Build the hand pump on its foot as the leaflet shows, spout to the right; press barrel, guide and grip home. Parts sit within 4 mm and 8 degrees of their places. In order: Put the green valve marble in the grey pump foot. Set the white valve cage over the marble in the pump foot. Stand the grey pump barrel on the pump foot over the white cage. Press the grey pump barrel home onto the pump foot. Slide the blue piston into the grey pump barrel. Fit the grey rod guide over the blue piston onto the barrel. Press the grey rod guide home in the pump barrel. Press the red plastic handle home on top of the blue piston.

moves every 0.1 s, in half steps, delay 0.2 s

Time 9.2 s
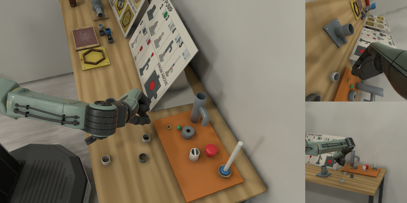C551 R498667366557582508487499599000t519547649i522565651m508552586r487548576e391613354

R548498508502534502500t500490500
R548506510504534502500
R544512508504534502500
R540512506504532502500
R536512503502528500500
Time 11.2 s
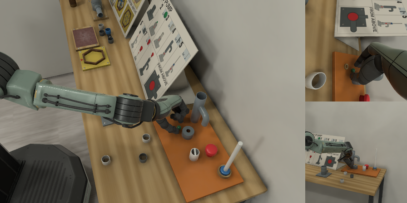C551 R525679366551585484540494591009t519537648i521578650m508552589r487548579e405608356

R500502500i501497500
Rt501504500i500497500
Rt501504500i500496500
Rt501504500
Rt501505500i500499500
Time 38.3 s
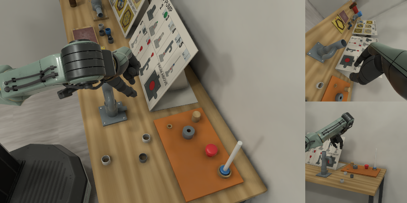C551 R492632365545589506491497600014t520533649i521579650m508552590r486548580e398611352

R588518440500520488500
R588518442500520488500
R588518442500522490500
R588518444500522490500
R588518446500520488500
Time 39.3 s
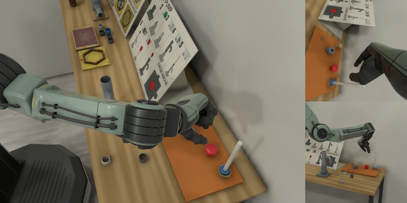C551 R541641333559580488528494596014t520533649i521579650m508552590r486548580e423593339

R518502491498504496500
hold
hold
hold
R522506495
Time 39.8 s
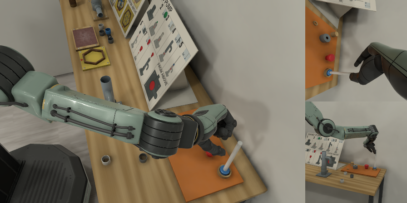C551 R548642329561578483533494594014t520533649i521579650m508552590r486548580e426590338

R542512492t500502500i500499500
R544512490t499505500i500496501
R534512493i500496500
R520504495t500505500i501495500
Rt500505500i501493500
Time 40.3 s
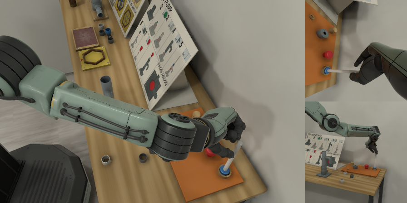C551 R556645327561578483533494594009t519537649i521576651m508552590r486548580e436578334

Rt500505500
Rt500505500i500494500
Rt500505500i501493500
Rt501503499i501495499
Rt501507497i501492497m500500497r500500498
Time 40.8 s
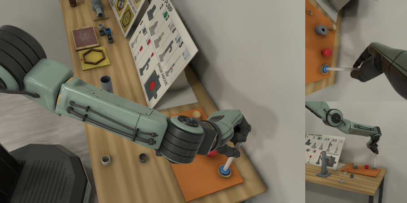C551 R557644327561578483533494594000t519542649i521570651m508552590r486548580e438576334

Rt502511496i502489495m500499496r501500496
R500498500i501490496
R500484500t501512497i502489497m500500496r500500496
R498468500m500500496r500500497
R488456506500498500500m500500496r500500497
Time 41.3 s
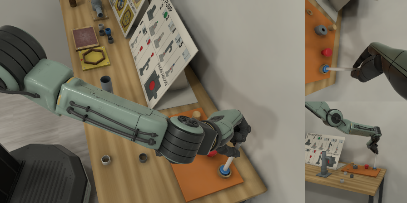C551 R557644327561578483533494594000t520542649i522568650m508552586r487548576e437577334

R478450513500496500500i502489496m500500496r500501497
R469452519500494500500
R459452524500494500500m500500496r500501497
R453452528500494500500
R449452532500492500500m500501497r500501497
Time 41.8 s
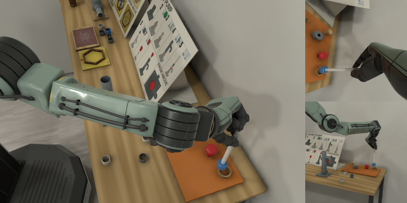C551 R551632330562577485530494595000t519543649i522568651m508552580r487549571e429588337

R441450536500492502500
R434452541500492502500
R426454547502490500500t502511497m500501499r500502499
R420454551502490500500
R416458551500490502500
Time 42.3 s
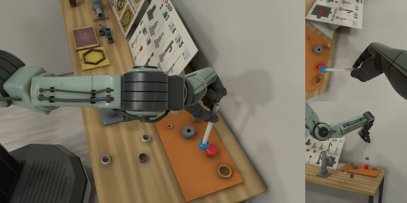C551 R535618340562577489524495597000t519543649i522568651m508553577r487550568e417599343

R414462553500490502500
R414466553502490502500
R412468554502488502500
R410470556500488500500
R412474556500490500500
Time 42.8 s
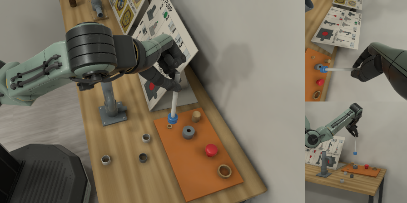C551 R512607355563577495515494599000t519543649i522568651m508554576r487552567e404608349

R410478556502490502500
R410480556502488502500
R410482556500488502500
R410486556500490502500
R414492555502490502500
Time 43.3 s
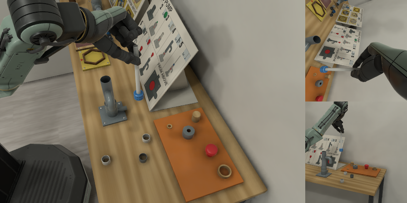C551 R487600370564577501506494600000t519543649i522568651m508554576r487552567e390614355

R422496549502490502500
R439500538500492502500
R461504526500494502500
R482504513
Rt503511497
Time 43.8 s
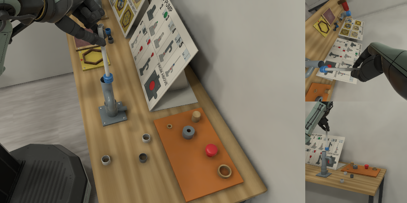C551 R466598383563577505499495600000t519543649i522568651m508554576r487552567e378617359

R500500500
hold
R500500502
R500504508
R502508510
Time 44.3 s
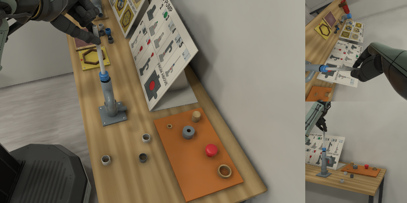C551 R465599384563578506498494600000t520543649i522568650m508554576r487552567e378617359

R502510506
R500510502
R500508500
R500508500
R500508500500500500500
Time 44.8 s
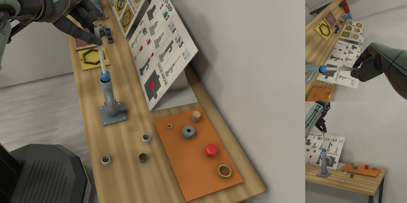C551 R465601386563578506498494600000t520543649i522568650m508554576r487552567e376617360

hold
hold
R500498500
R500490500
hold
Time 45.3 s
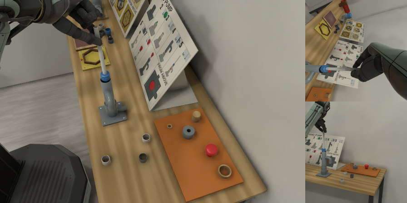C551 R465601385563577506498494600000t519543649i522568650m508554576r487552567e376617360

R500496502
hold
R500498500
hold
R500500496
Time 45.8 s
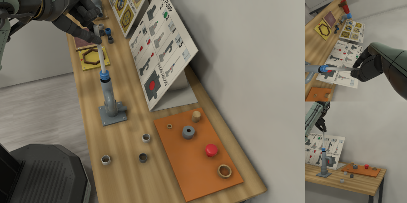C551 R465600386563578506498494600000t520543649i522568650m508554576r487552567e377617360

R500500492
R500504494
R500508498
R500508500
R500508500
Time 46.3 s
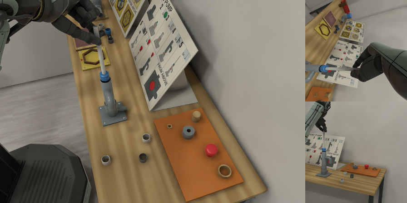C551 R465600385563578506497494600000t520543649i522568650m508554576r487552567e376617360

hold
hold
hold
R500528500
R500558498502500500500
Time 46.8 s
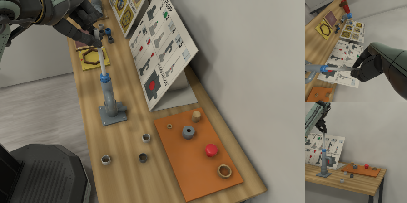C551 R465602385563578506498494600000t520543649i522568650m508554576r487552567e375617360

R498582496
R498596496502500498500
R498592498502500498500
R498576498
R498550500
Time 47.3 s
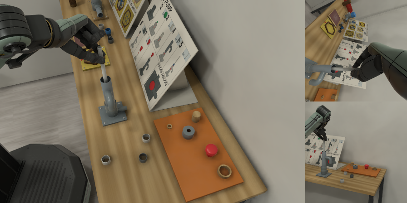C551 R465621384563577507497493600000t520543649i522568650m508554576r487552567e359619362

R500526500t502509498i500492498
R500510500t501503499i500497499
Rt500499500i501500500
Ri501500500
R500500500t500499500i500501500
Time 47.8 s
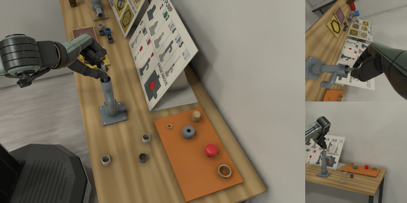C551 R465631384563577507497493600001t520542649i522569651m508554576r487552567e356619363

Rt500499500
Rt500497499i499503499
Rt500494499i499507499m500499503r500498503
Rt500494500i499508500m500497505r500497507
Rt500496500m500499509r500497508
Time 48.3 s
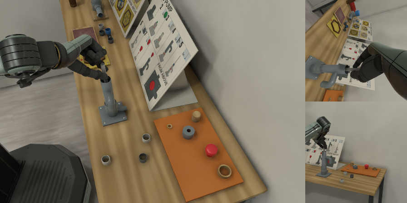C551 R465631384563577507497493600004t520539649i522571650m508554576r487552567e356619363

Ri499502500r500498508
Rm500500505
Rm500499504r500500504
Rm500500503
Rm500500503
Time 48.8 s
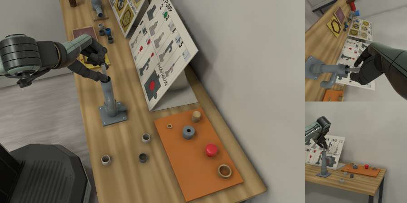C551 R465631384563577507497493600011t520534648i521578650m508551587r487548579e356619363

Rm500501502
hold
R500496500t500498500i500502500
R506482502t500495500i499506500
R518468503t500491500i499509500
R544472500t500489500i499511500
R570488493498500500500t500490500i500510500
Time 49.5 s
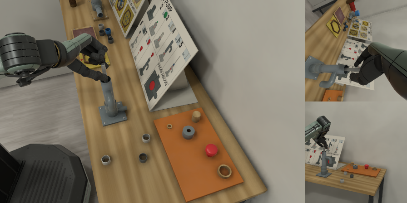C551 R466628384563577507497493600017t520531648i520581650m508552589r487549580e359619362

R583510479i500506500
R587528462498500502500
R580542455498500502500
R576550455496500500500
R572556455
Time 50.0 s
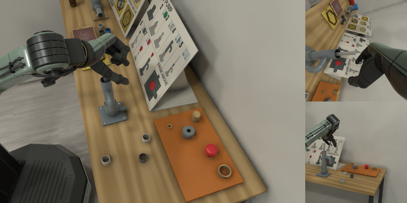C551 R486630378562578506497494600033t519520648i520592650m508552589r487549580e379617358

R570560457496500500500
R568564459
R567568461496500500500
R563570465
R561570472496500500500
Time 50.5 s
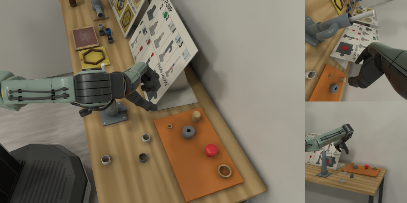C551 R506647366561579505497496600033t519520648i520592650m508552589r487549580e395612353

R557566480
R551564486496500500500
R542554492
R530540497
R516524499
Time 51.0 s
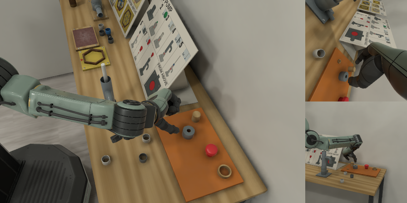C551 R522665360561579503496499600033t519520648i520592650m508552589r487549580e412604349

hold
R500500500
hold
hold
R508508502
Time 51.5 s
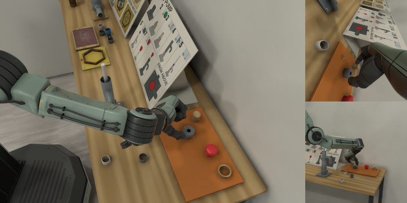C551 R525669360561579503496500600033t519520648i520592650m508552589r487549580e414602348

R518520501
R522526501
R524528503t500501500i500499500
R520526503t500505500i500496500
R516522501t500506500i500495500
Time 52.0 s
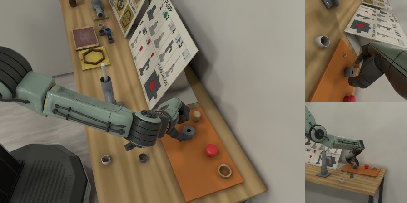C551 R529674360561579503496500600033t519520648i520592650m508552589r487549580e422596347

R508512502i500495500
R502504500t500504500i500495500
R500500500t500503500i500495500
Rt500503500i500495500
Rt500504500i500494500
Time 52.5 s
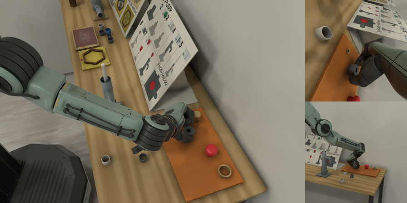C551 R532678360561579503496500600024t520526649i520586650m508552589r487549580e428591346

Rt500501500i500497500
Rt500506499i501493498m500500498r500500498
R494490502t501511498i502489497m500499496r500500496
R484476505t501513497i502488497
R476468507t501514497i502488497m500500496r500500496
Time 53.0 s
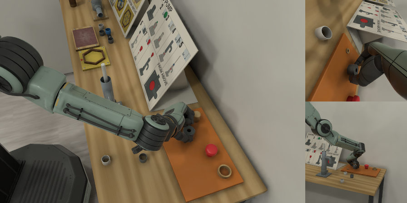C551 R532677360561579503496500600021t520527649i520582650m508552588r487549579e426593346

R470460509m500500496r500500497
R466454511500498500500i501488497m500500496r500500497
R465454513m500500496r500501497
R461448514500498500500
R455440516m500500496r500501497
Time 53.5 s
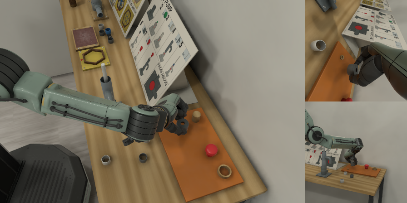C551 R524667363561579503495500600019t520528649i520582650m508552582r487549573e411604350

R449432518500498500500
R443426518m500501497r500501497
R441424518502498500500
R439424520502496500500
R437426523m500501499r500501499
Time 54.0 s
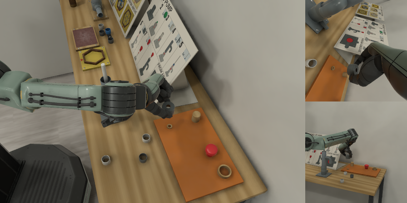C551 R510648368561579503494500600020t520528649i520582650m508552577r487550569e397611354

R435428523500498502500
R433430523500496502500
R431432523
R427436525
R423442527500496500500
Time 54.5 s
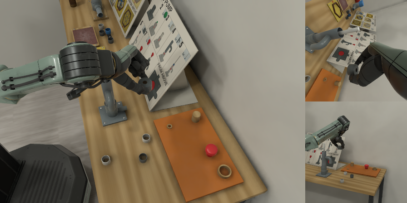C551 R492628374561579505492500600020t520528649i520582650m508554576r487552568e386615357

R421452527
R421466527
R429478525502498502500
R447490518
R468500511
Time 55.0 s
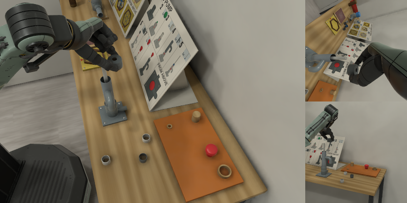C551 R471615381561579506490500600020t520528649i520582650m508554576r487552568e373618360

R488502504500498502500
R498500502
hold
hold
R502514500
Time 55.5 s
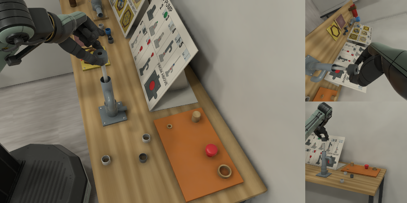C551 R465614384561579507489500599020t520528649i520582650m508554576r487552568e370618361

R502528502
R500534502
R500534500
R500528500
R500524500
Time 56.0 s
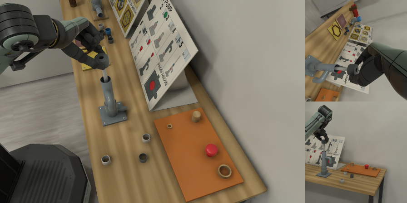C551 R465620384560579507489500599020t520528649i520582650m508554576r487552568e366618361

R498528500
R498534498
R498538498
R498534500
R498526500
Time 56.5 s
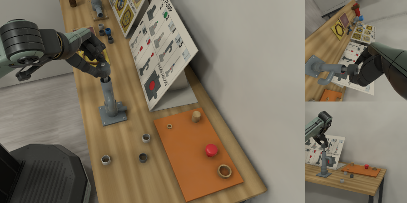C551 R465629384560579507489500599020t520528649i520582650m508554576r487552568e361619362

R500518500
R500514500
R500508500
hold
R500500500
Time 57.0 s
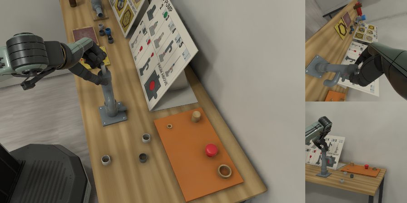C551 R464635384560579507489500599020t520528649i520582650m508554576r487552568e359619362

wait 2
Rt501507499i501494499
Rt499500500i500499500
Rt500499500i500501500
hold
Rt500499500i500501500
Ri500501500
Rt500497500i499503500
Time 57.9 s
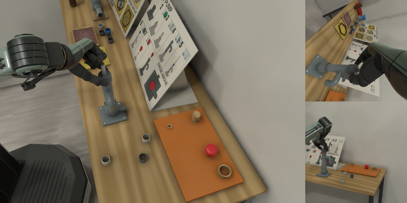C551 R464635384561579507489500599023t519526649i520583650m508554576r487552568e359619362

Ri500503500
Rt500498500i500503500m500499504r500499503
Rm500498508r500497507
R500498500m500498509r500497508
R500496500500500496500m500500507r500498508
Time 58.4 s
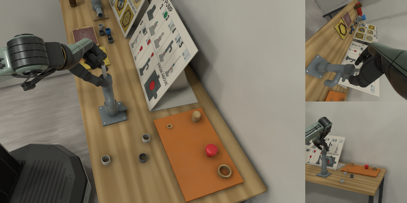C551 R465635384561579507489500599027t519524649i520587650m508553578r487551569e359619362

R498494500500500494500t500505500i500496500m500501507r500500506
R498492500502500494500t500508500i500495500
R498494500t500505500i500495500
R500498500500500498500t500504500i500495500
Rt500504500i501495500
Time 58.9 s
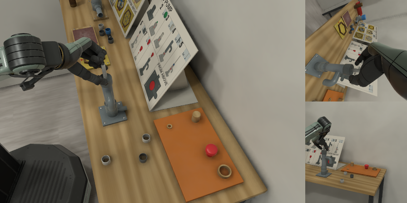C551 R464633384564577507489500599020t519529649i520584650m508552589r487549579e357619363

R500500500
Rt500504500i501495500
Rt500505500i500495500
Ri500495500
Rt500505500i500495500
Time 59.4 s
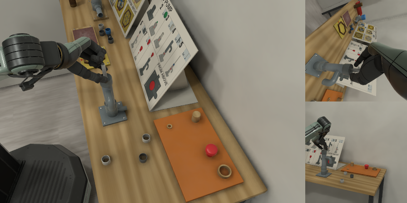C551 R464633384564576507489500599011t520535649i521576650m508553590r487549580e357619363

Rt500505500i501495500
Rt500505500i501495500
Rt500505500i501495500
Rt500505500i501495500
Rt500503499i500497499m500500499
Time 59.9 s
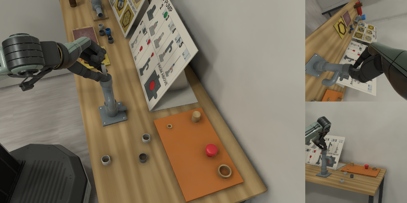C551 R464633384564576507489500599001t520541649i522570651m508553590r487549580e357619363

Rt501508497i501492497m500500497r500500497
Rt501513495i502488495m500499496r500500496
Rm500500496
R500504500t501513496i502487496m500500496r500500497
R500514500m500500496r500500497
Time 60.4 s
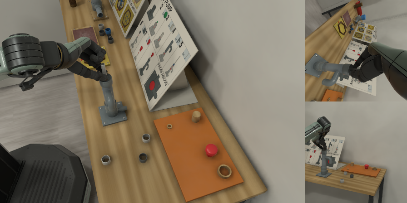C551 R464633384564576507489500599000t520543648i522568650m508552587r487549576e357619363

R498522500m500500496r500500497
R500530500m500500496r500500497
R502538500m500500496r500501497
R502548500
R502552500m500500497r500501497
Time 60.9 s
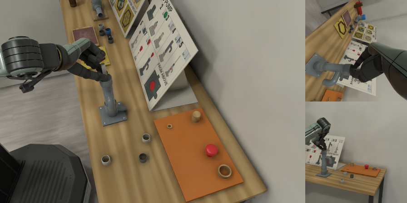C551 R464634384566575508489499599000t517543648i522568650m508553580r487549572e355618363

hold
R504540500t502506498i501494498m500500499r500500499
R504522500t501500500i500499500m500500501r500500502
R504508502t500499500i500501500
R502496502
